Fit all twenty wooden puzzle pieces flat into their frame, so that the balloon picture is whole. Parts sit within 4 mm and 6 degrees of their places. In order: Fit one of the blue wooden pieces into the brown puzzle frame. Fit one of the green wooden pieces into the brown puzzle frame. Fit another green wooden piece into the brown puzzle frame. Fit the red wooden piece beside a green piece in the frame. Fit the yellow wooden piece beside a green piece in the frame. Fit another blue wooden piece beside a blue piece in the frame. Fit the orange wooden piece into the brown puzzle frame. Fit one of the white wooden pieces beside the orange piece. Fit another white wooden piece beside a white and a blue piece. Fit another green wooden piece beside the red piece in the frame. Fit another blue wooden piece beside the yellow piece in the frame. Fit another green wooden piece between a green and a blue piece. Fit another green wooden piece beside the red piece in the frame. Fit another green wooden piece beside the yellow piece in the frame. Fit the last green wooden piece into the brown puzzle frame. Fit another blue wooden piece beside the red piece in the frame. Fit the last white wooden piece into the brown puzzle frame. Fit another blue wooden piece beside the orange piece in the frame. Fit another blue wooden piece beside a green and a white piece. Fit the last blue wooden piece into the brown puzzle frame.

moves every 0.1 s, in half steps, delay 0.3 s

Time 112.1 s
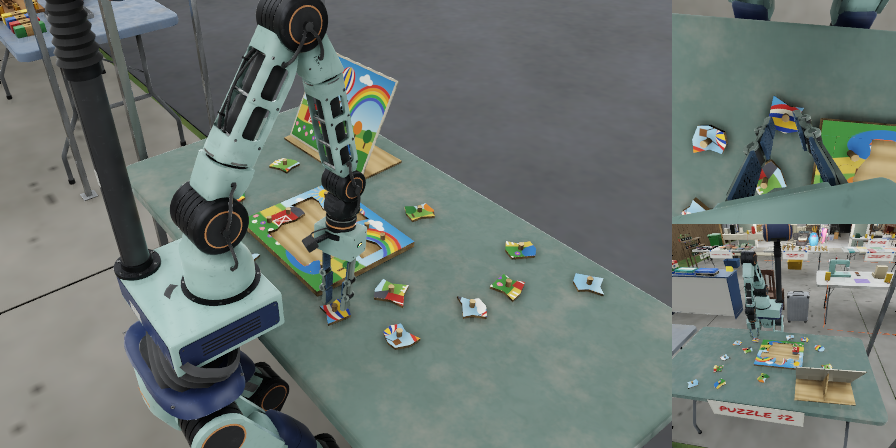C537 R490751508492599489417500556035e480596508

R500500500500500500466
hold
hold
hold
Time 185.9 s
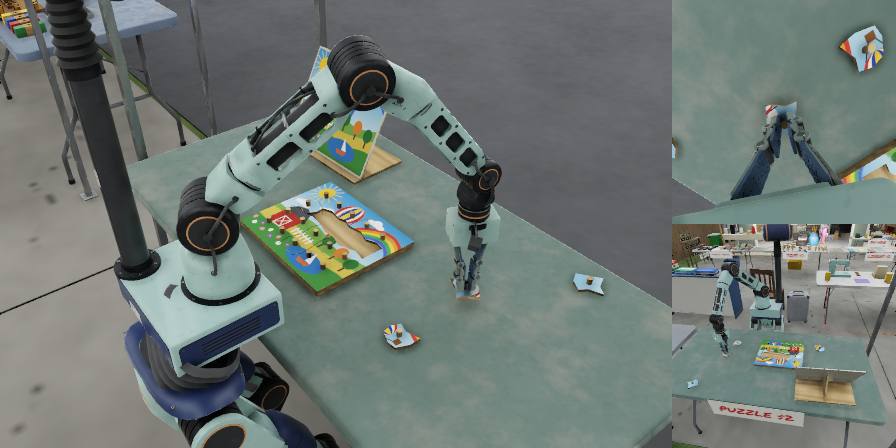C537 R557741516500600501402500481012e502607488

R406500592501480502500
R406500592501482502500
R407502594501482502500
R406502592500480500500
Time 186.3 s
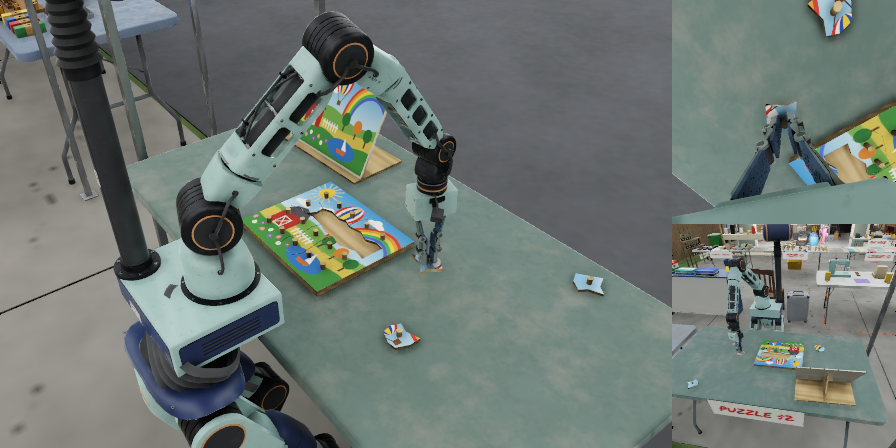C537 R537740536500600500406500467012e494602499

R406500592500480500500
R404498594501482502500
R406500592501482502500
R404500594501480502500
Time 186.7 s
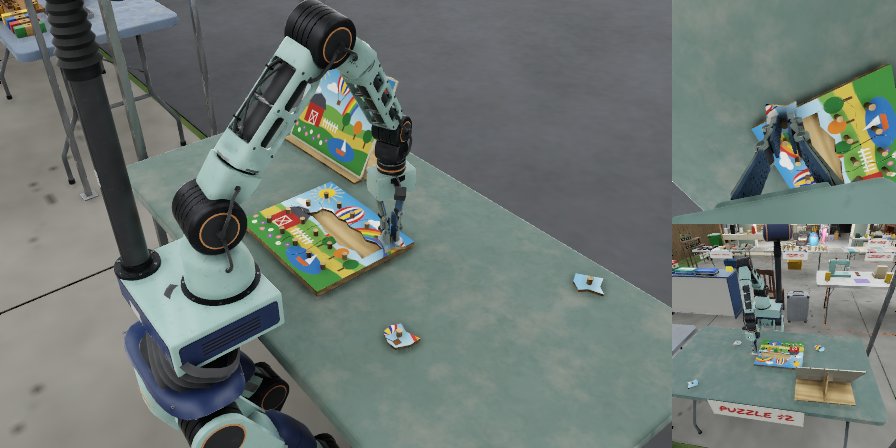C537 R517740557501600500411500454012e487601510

R407500594501480502500
R408500591500482500500
R416500583500484500500
R430500568501486502500
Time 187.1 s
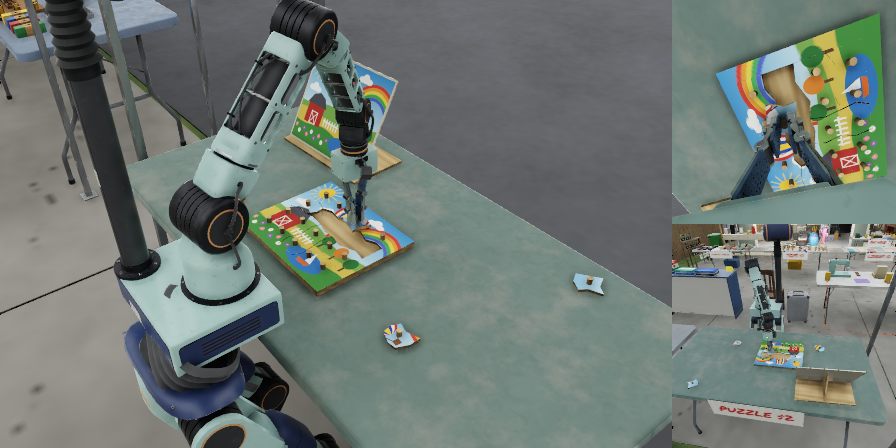C537 R497740577500600500419500442012e480604522

R453506548503490500500
R472516529503494500500
R486528515
R496534505500498500500
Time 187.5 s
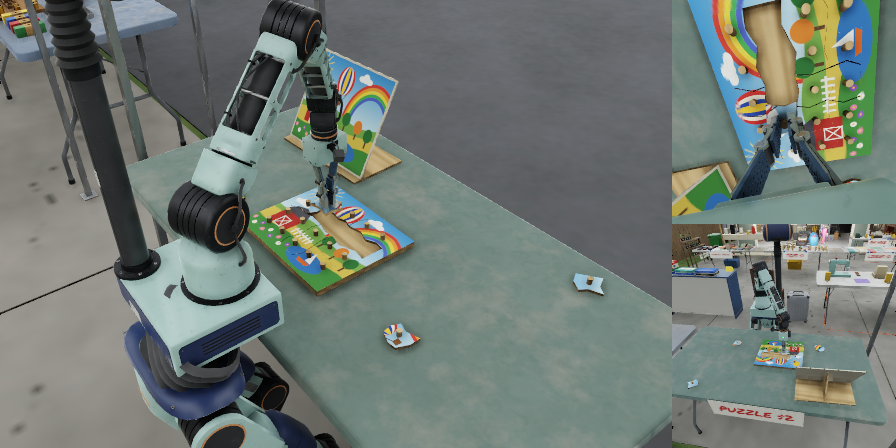C537 R482740592500600499425499434012e474608531

R502526499
R502516499
R500506500
hold
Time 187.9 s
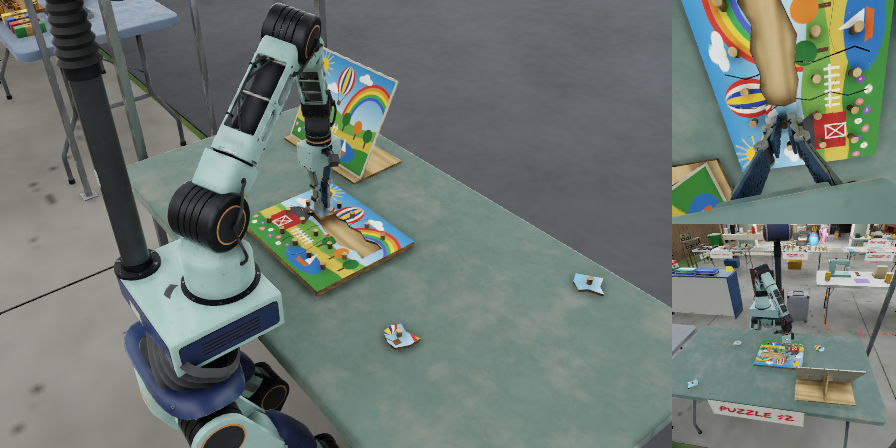C537 R481746594500600500427500432012e475611535

hold
hold
hold
R499502498
R499504498
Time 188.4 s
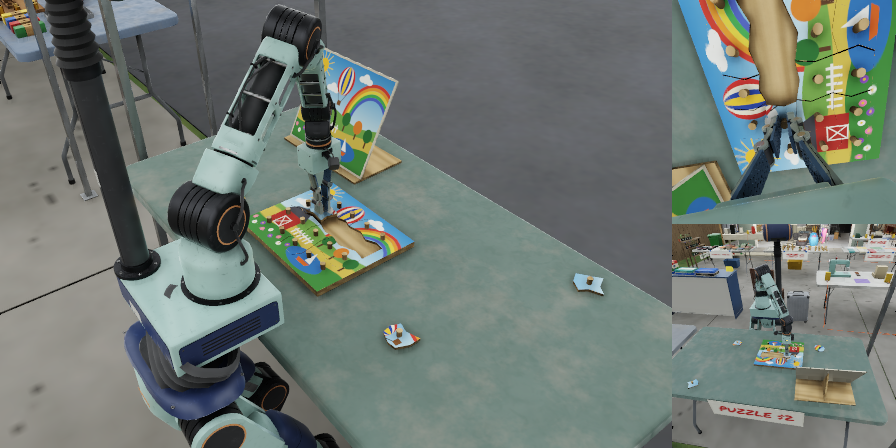C537 R481747594500600500427500432012e475612536

R500508500
R500510500
R498508501
R498506501
R498506501
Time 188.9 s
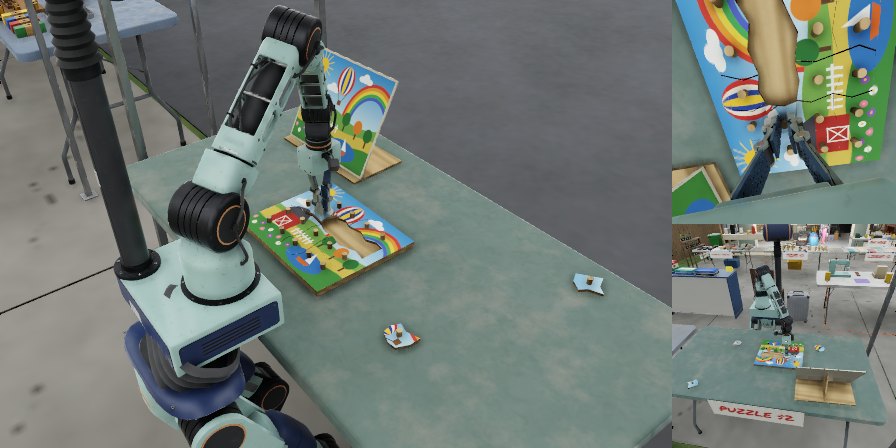C537 R481749594500600500427500432012e475613536

R500508500
hold
R501502502
hold
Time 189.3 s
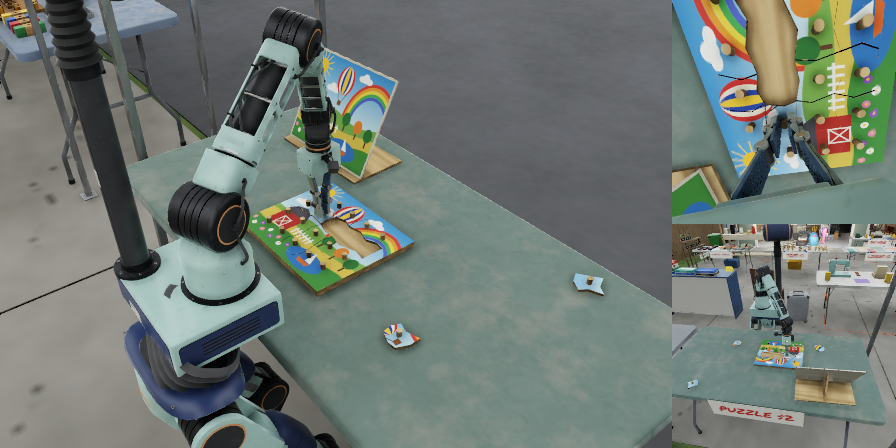C537 R480750594500600500426500432012e475613537

hold
R500500500500502500522
hold
R500500500500500500500
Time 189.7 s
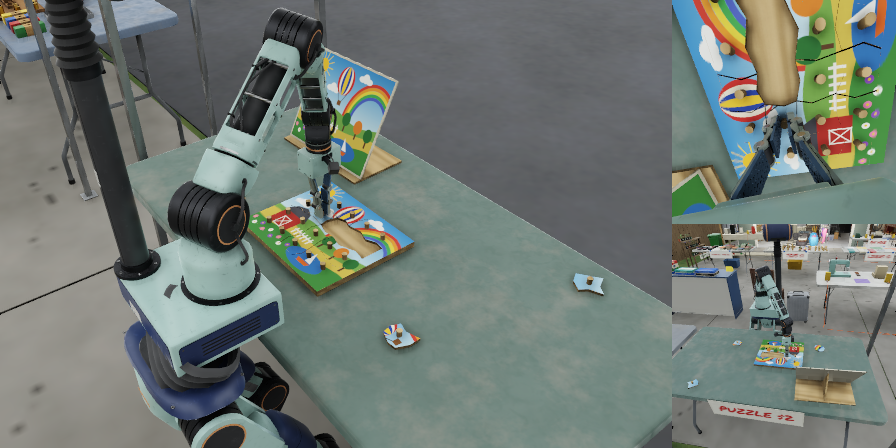C537 R481750594500600500427500432012e475614537

hold
hold
hold
R500498500
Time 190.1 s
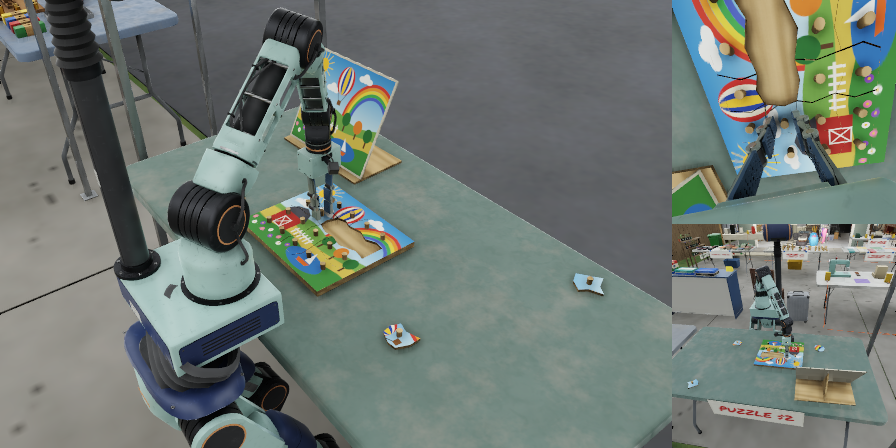C537 R481750594500600500426500433035e475614537

R500484500
R503468498
R522454490500496497500
R547452477498492494500
R581466466496490491500
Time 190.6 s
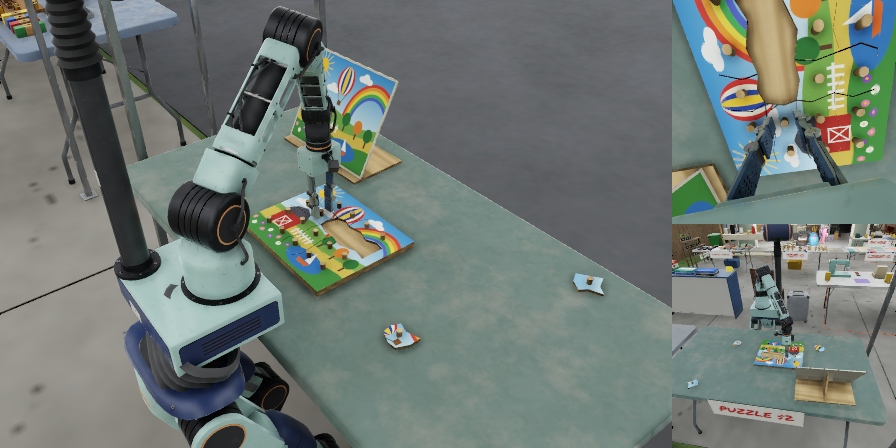C537 R481747594500600500426500433035e475612535

R604486457496488488500
R614498450496488488500
R617500448496488488500
R619500446495486486500
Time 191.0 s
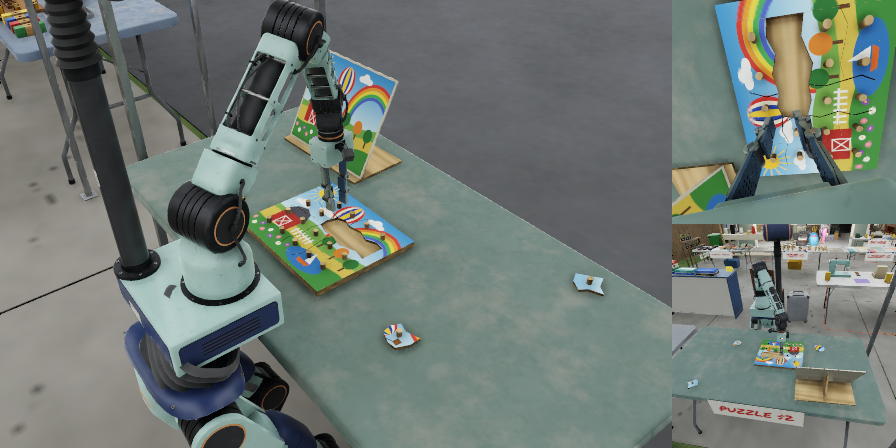C537 R497740587507600498432503427035e477607528

R617500448494486487500
R618500449494486487500
R618500449495488486500
R614500450495488486500
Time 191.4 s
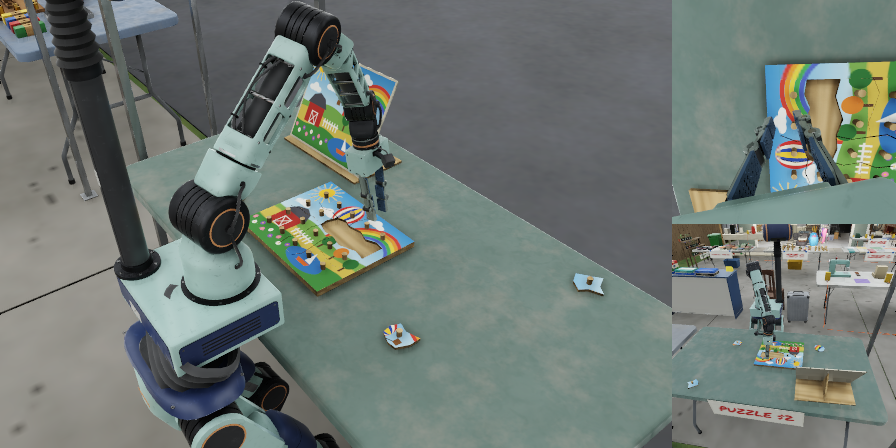C537 R522740575515599496440506420035e485607523

R615500449494486487500
R615500449494486487500
R615498449494488487500
R615498449494488487500
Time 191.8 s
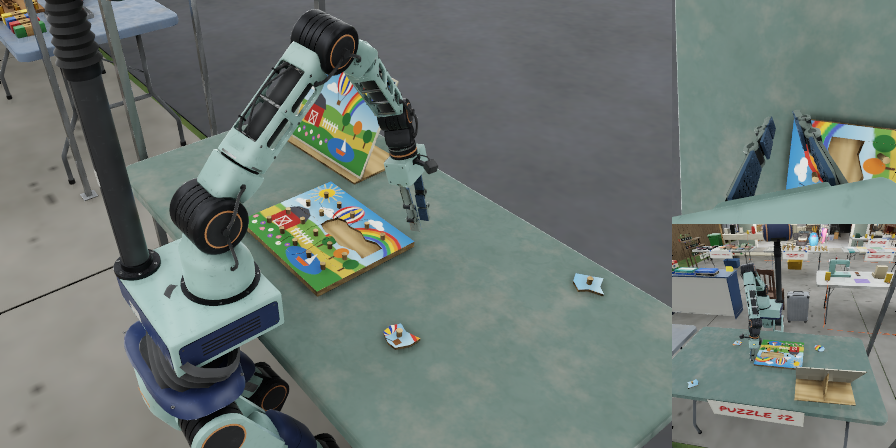C537 R547740564524597494449507414035e492610518

R619500446494488487500
R619500446494488487500
R617500448492488486500
R617498450492488486500
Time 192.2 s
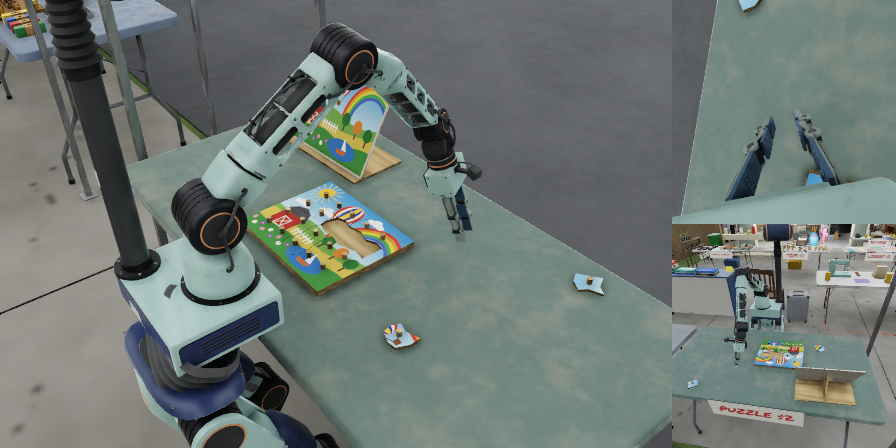C537 R572740552533594492458507410035e501615513

R617498450492488486500
R615498449492488489500
R614500450492488489500
R600500457494488487500
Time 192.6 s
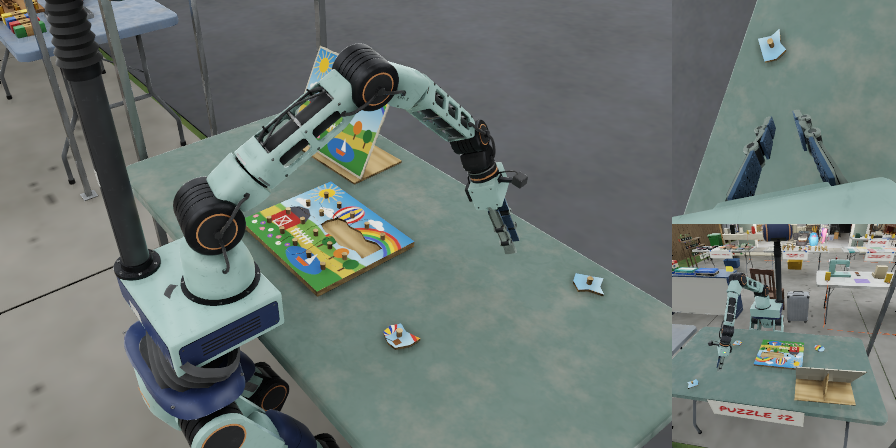C537 R597740540542590489467504406035e509624508

R582500464495490489500
R562498474494494492500
R542500483497496495500
R520498493499498496500
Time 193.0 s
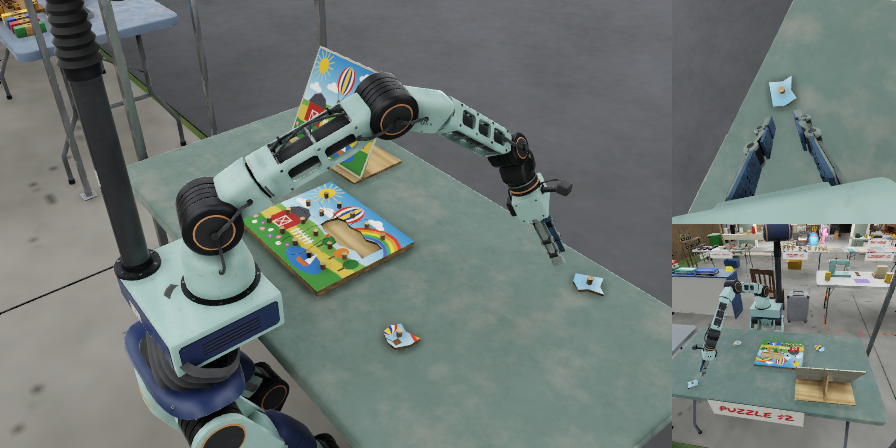C537 R619740530549586488475501403035e517635503

hold
hold
hold
hold
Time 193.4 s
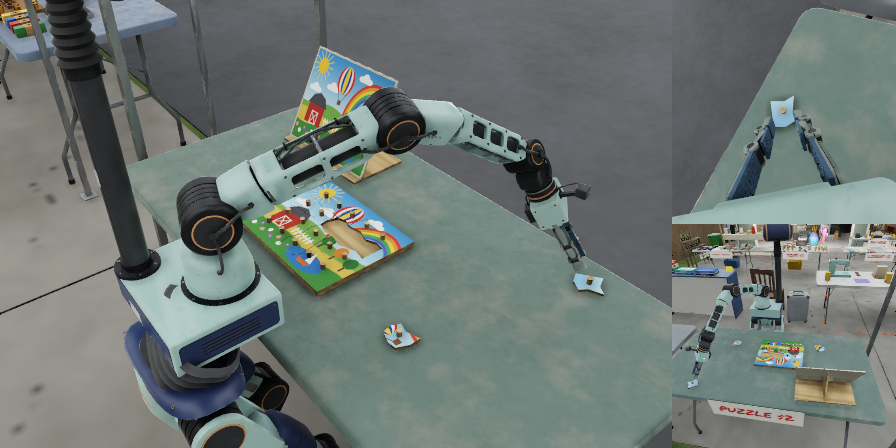C537 R625739527551585488477500403035e519638502

R500500503
R501500504
R501500504
hold
hold
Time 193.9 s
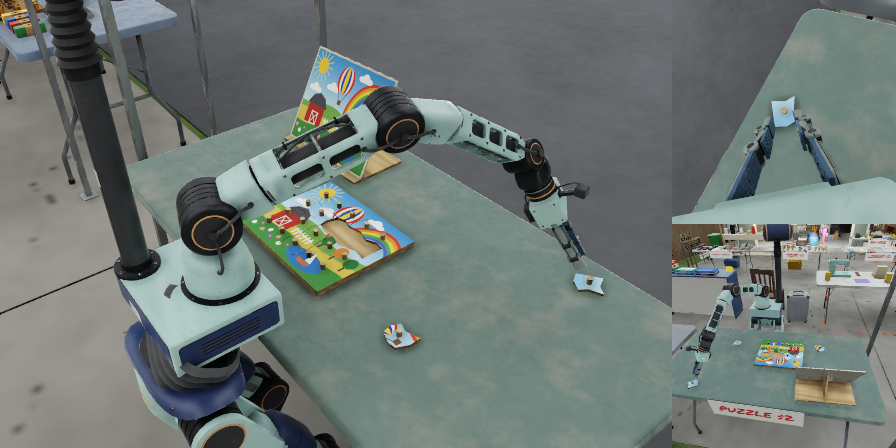C537 R624739528552585488476500403035e519638502

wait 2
R509516496
R520532493
R529548492
R530548494
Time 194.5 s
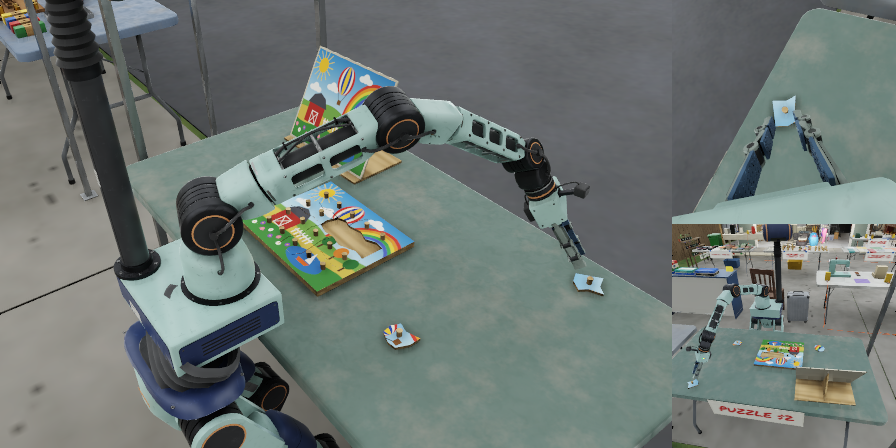C537 R625739528552585488477500403035e519640502

R525542494
R518530495
R509516496
hold
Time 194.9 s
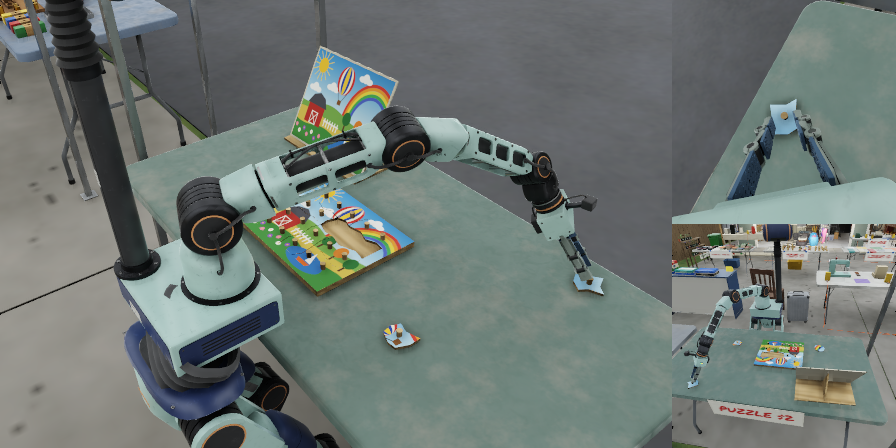C537 R630749527551585487476500403035e523653502

hold
R500500500500500500466
hold
hold
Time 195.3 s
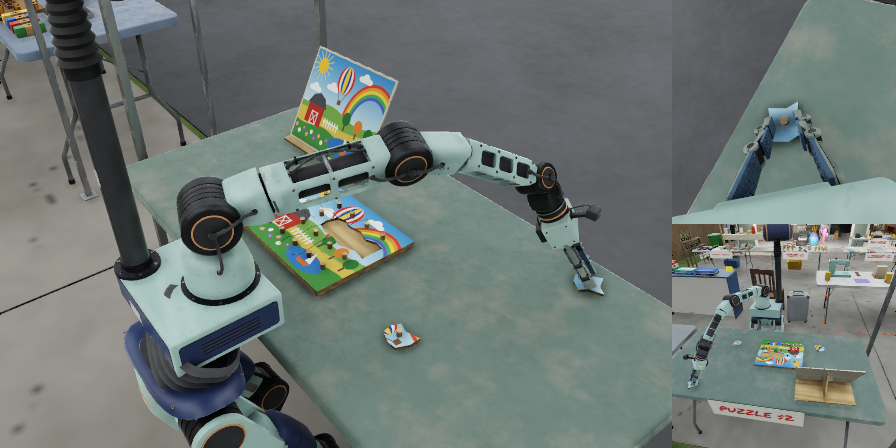C537 R632752526551585488476500403035e523656502

hold
hold
hold
hold
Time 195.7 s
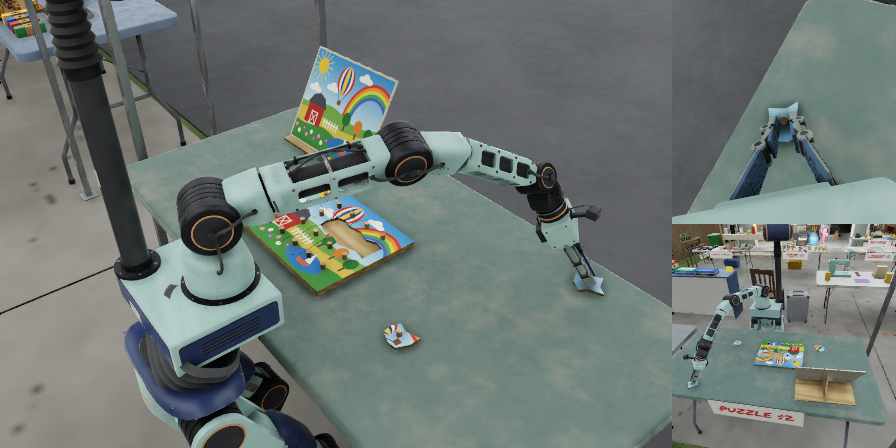C537 R632752526551585488476500403014e523656502

hold
R500484500
R497466502501504502500
R477448506506518505500
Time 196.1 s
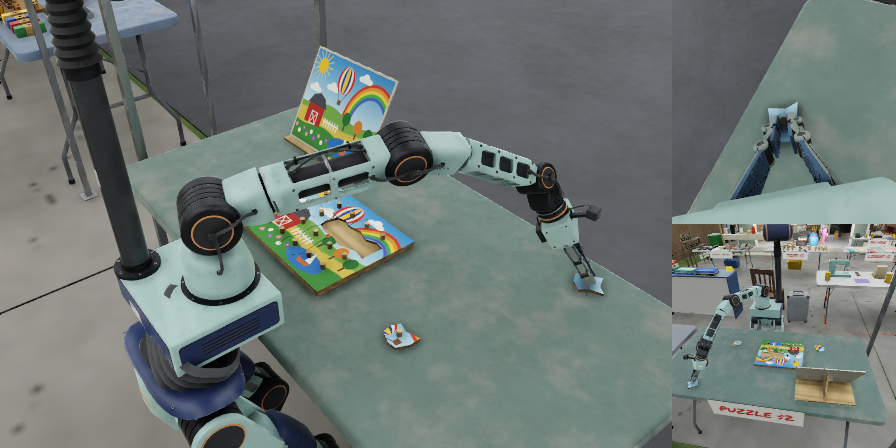C537 R632752526551585488476500403013e523656502

R452446512512532511500
R423456522518544515500
R396474529517552517500
R379488533515558519500
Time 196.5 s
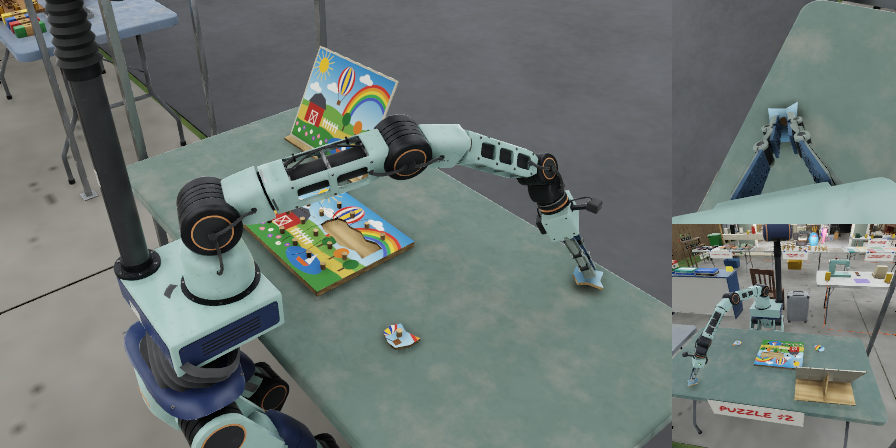C537 R629744527548587486468503405013e521647502

R376496533513560518500
R375502534510562518500
R373504535507562517500
R375502534504562517500
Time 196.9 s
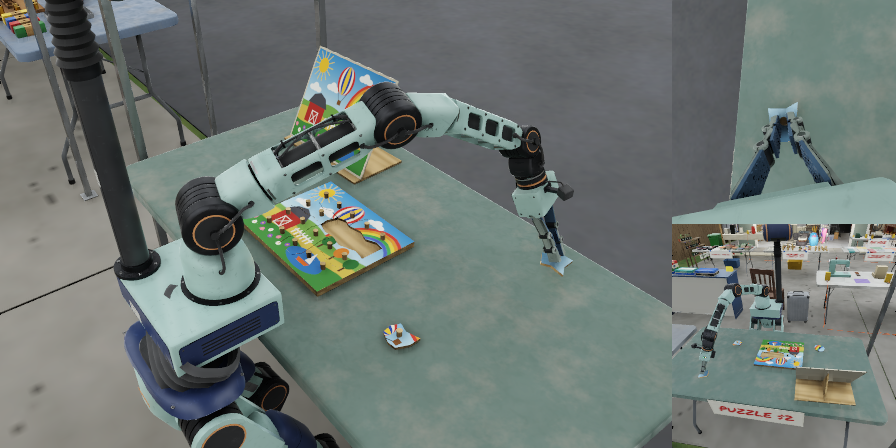C537 R607739533532593482434509426013e515634507

R376500533500562514500
R374502532498562514500
R372502533496564512500
R374500532494564512500
